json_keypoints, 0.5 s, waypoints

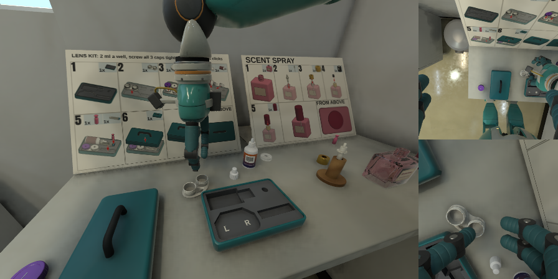R 442 -60 54, 0 -1 -100, 94 -33 0, 27, tips 0 -23 145, 12 22 146, -12 21 146. L 493 133 387, 0 0 -100, 0 -100 0, 126, tips 0 75 145, 12 -74 147, -12 -74 147. Base. Head -14 26. Camera 194 -23 216, 87 -22 -44, -25 -97 0
{"right": {"points": [441.4, -59.1, 174.2, 419.2, -52.0, 54.1, 463.9, -67.8, 54.3], "thumb": [0.0, -23.0, 145.3], "index": [11.5, 21.7, 146.2], "middle": [-11.5, 21.2, 146.3]}, "left": {"points": [493.1, 133.2, 506.7, 493.4, 60.3, 386.6, 493.5, 206.4, 386.8], "thumb": [0.0, 75.1, 145.4], "index": [11.5, -74.1, 146.5], "middle": [-11.5, -74.1, 146.5]}, "base": [0.0, 0.0, 0.000], "head": [-0.249, 0.450]}

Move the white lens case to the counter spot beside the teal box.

{"right": {"points": [423.5, -53.5, 176.9, 402.1, -65.1, 57.0, 444.7, -43.2, 56.8], "thumb": [0.0, -22.7, 145.3], "index": [11.5, 22.1, 146.3], "middle": [-11.5, 21.6, 146.4]}, "left": {"points": [493.0, 133.3, 506.9, 493.3, 60.4, 386.8, 493.4, 206.5, 387.0]}, "head": [-0.249, 0.448]}
